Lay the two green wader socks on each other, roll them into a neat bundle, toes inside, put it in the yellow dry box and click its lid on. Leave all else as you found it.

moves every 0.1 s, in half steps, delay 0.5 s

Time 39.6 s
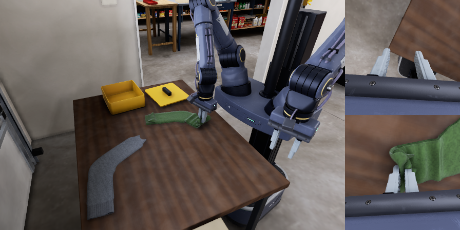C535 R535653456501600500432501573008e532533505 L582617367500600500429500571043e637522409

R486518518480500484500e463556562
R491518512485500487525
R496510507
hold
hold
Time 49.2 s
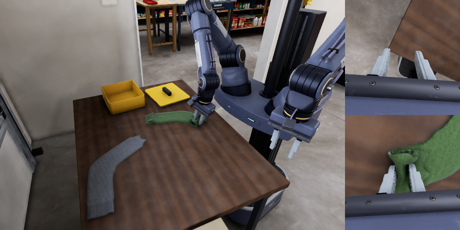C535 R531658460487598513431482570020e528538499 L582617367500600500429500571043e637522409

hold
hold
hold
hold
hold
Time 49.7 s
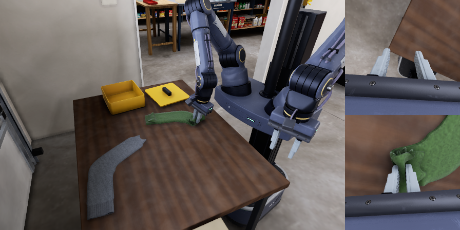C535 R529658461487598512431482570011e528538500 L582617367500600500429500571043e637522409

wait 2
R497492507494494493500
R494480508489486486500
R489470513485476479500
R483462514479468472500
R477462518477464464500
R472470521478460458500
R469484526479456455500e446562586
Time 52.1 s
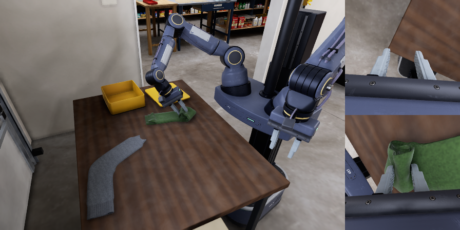C535 R514653472557582495419558506030e504564537 L582617367500600500429500571043e637522410

R480462501502502526500
R493460497505504538517
R513464493507506550500
R530468489509508557537
R542478488509512557500
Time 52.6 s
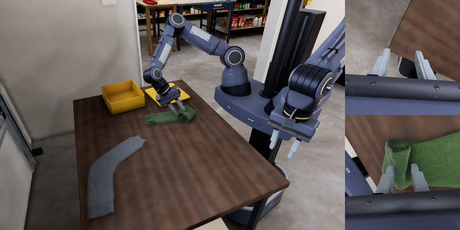C535 R510651473555583496417555507030e505562537 L582617367500600500429500571043e637522410

R546486487508512554540
R542492488506510546532
R533494490504508534500
R519496496502506518500
hold
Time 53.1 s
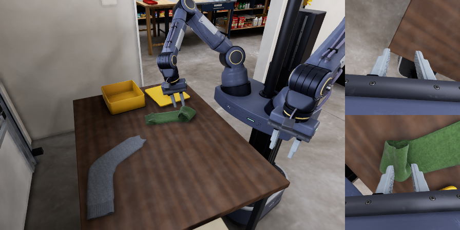C535 R510642471519598499403519513030e519542535 L582617367500600500429500571043e637522410

hold
hold
R502516501
R502534501500498500500e474518485
R502548500
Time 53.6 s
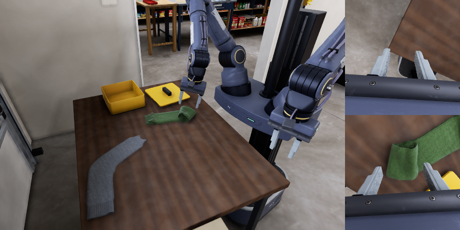C535 R520639468483598504404482521074e530532526 L582617367500600500429500571043e637522409

R502556500500498500500
R502556501
R502546501498498500500
R502534501
R502522501500500500483
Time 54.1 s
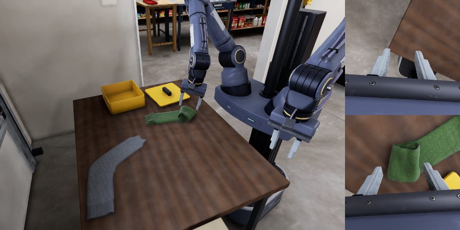C535 R520643468483598504404482520074e528533524 L582617367500600500429500571043e637522409

R500510502
R496504501500500500467
R492502502
R487502505500500500460
R485502506500500500467
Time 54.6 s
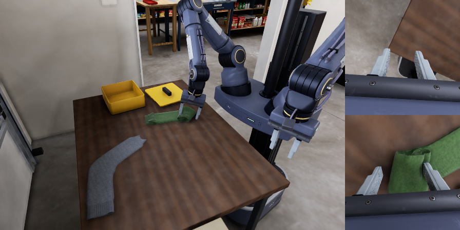C535 R520656468483598503403483519074e521540517 L582617367500600500429500571043e637522409

R483502506500500500490
R483502506500500500490
R483504506500500500490
R481502504500500500490
R481500504500500500490
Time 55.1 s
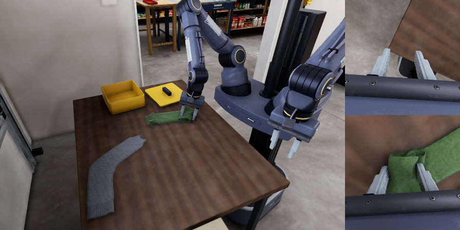C535 R518658468483598504403482519043e520541516 L582617367500600500429500571043e637522409

R487500505
hold
hold
R500502502500500500491
R502502501500500500492
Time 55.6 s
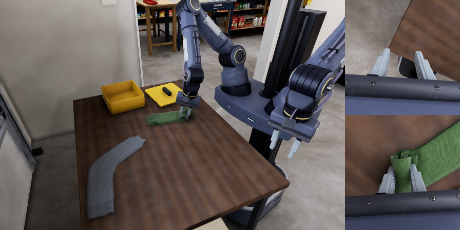C535 R514659469483598504403482519024e519541518 L582617367500600500429500571043e637522409

R502502501500500498493
R500502502498500499493
R500502502498500500494
hold
hold
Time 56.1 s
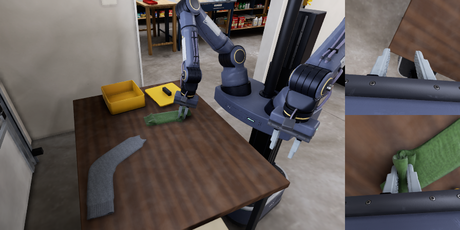C535 R512658470482598504403482519014e519541519 L582617367500600500429500571043e637522409

hold
hold
hold
R500490502498496492500
R497476503498492484500
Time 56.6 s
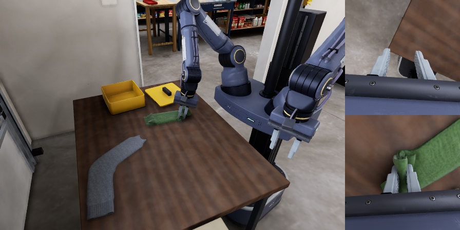C535 R512658470482598503403482519013e519541519 L582617367500600500429500571043e637522409

R488464503498488474500
R482456502497484468500
R474456502497480460500e473534553
R468464503497476453500
R462480503498472449500
R460494503500472449500
R460512503504474454500
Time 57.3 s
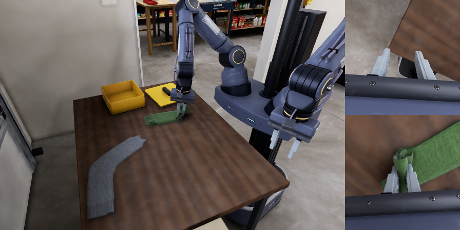C535 R510653470496600502401496512012e519541525 L582617367500600500429500571043e637522409

R466522504504478462500
R474524504503484470500
R482522504504490481524
R490514502
R498504500501498498500
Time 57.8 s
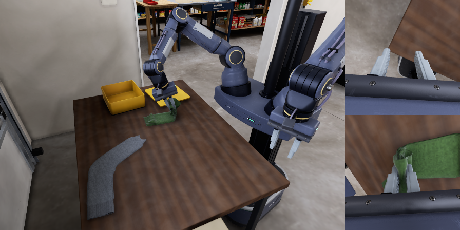C535 R500647470539592505409540490012e508556532 L582617367500600500429500571043e637522409

hold
hold
hold
hold
hold
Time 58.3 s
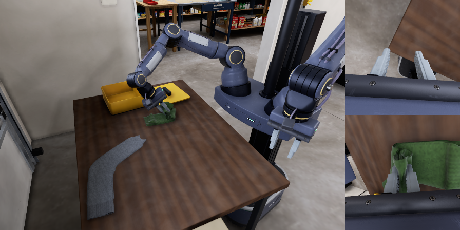C535 R494652471556582512420557482021e500572525 L582617367500600500429500571043e637522410

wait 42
R500498500
R489494498
R479490497499500502500
R472480494497500507500
R472470494497500513500
R481462496496502526500
R494460499494504538518
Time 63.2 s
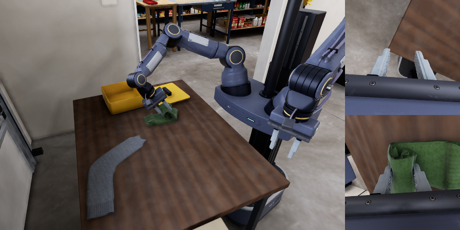C535 R494652471556582513420557483036e500572524 L582617367500600500429500571043e637522410

R515460505493506551500
R535466508491510558539e566396555
R550476513491514560500e577400548
R555486516492514555533
R552492513494512545500
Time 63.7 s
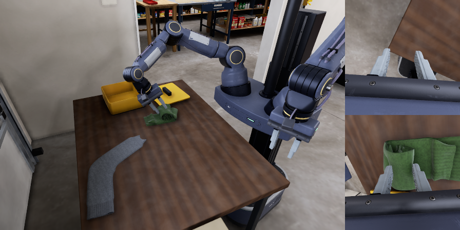C535 R488647469550586511416551482036e501567524 L582617367500600500429500571043e637522410

R540496511495510532500
R522498507496506517500
hold
R502500501500500500500
hold
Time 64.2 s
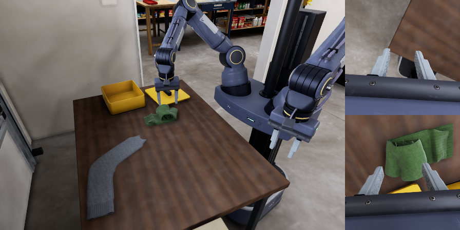C535 R496639472498600501401498489077e520541535 L582617367500600500429500571043e637522409

R502502500
R500516500
R498532500
R497550503
R496560501
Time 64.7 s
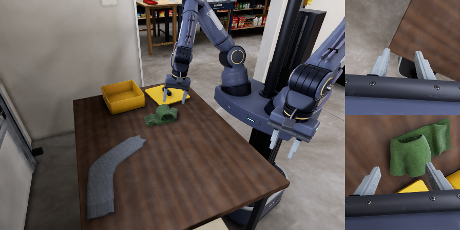C535 R502638473482598499402482494081e527535536 L582617367500600500429500571043e637522409

R498558500
R500552500
R500538502
R500524502500500500482
R500510502
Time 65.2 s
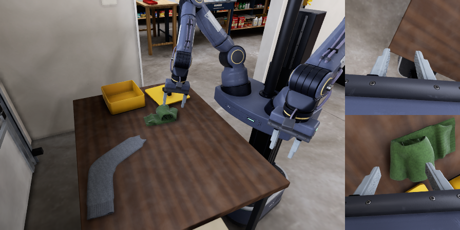C535 R501645473483598499402483494081e523538533 L582617367500600500429500571043e637522409

R498504500500500500463
R492502500
R486504501500500500460
R484504502500500500490
R482506500500500498490
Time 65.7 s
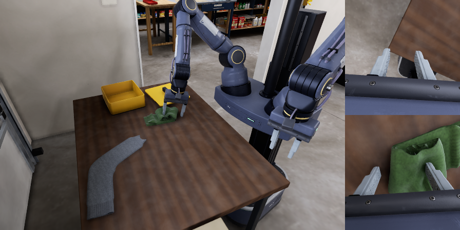C535 R500657473483598499402483494081e517544528 L582617367500600500429500571043e637522409

R482508500500500498490
R480506501500500498490
R478504501500500498490e488516509
R480504503501500498490
R491506504501500498490
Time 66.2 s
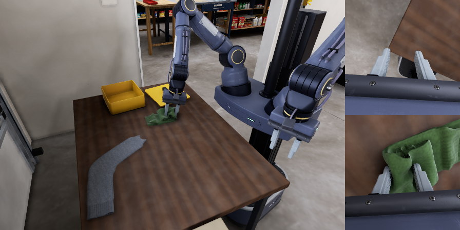C535 R497657473481598499402481494035e516544528 L582617367500600500429500571043e637522409

R497506503500500498490
R500504502500500498490
R505506503500500498490
R504506501500500498491
R500504502500500498490
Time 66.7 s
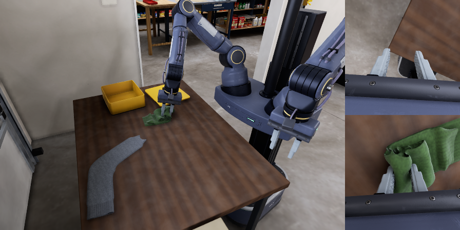C535 R492657472482598499402482494034e514547529 L582617367500600500429500571043e637522409

R500504502500500498490
R500504502500500500490
R503506503501500498490
R505506503501500498490
R502506501500500498490
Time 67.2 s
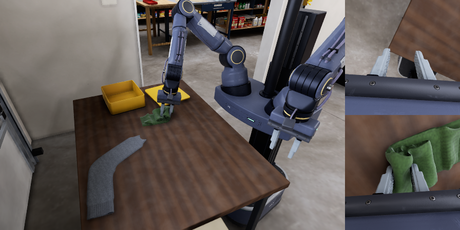C535 R491658472482598499402482494030e514547529 L582617367500600500429500571043e637522409

R505506503500500498493
R505506503500500498493
R505506503501500498493
R505506503501500498494
R505506503500500498494
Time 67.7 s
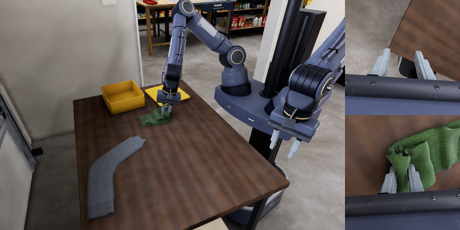C535 R491657472482598499402482494014e514547529 L582617367500600500429500571043e637522409

R505506503500500498494
hold
hold
hold
hold
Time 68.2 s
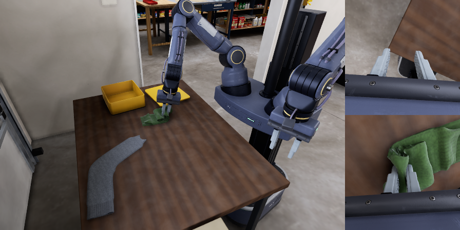C535 R491657472481598499402481494012e514547529 L582617367500600500429500571043e637522409

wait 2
R502494501500498492500
R500480500502496483500
R491466498503496477500
R482458494502494473500
R473458492503492467500
R467464489504492462500
R462476486505490460500
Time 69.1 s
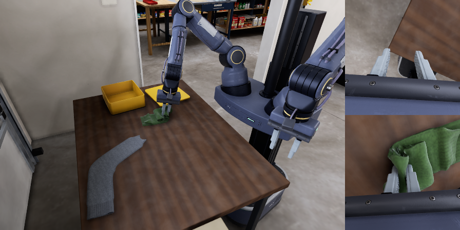C535 R491657472482598499402482494012e514547530 L582617367500600500429500571043e637522409

R460492487506490462500
R462508486506490464500
R464520488505492470500
R471524490505494476500
R481520496505496485530
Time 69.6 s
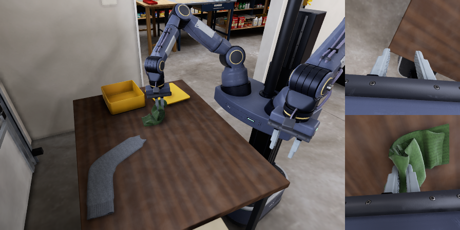C535 R484647470511599502401511487011e509554532 L582617367500600500429500571043e637522410

R492510500503498493500
hold
hold
hold
hold
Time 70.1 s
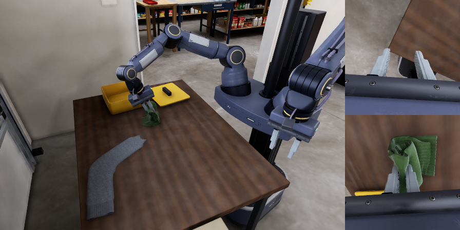C535 R474649466541591509411542481010e499574518 L582617367500600500429500571043e637522410

R500498500
R489494496
R478488495
R472480494499500506500
R470468495497500513500
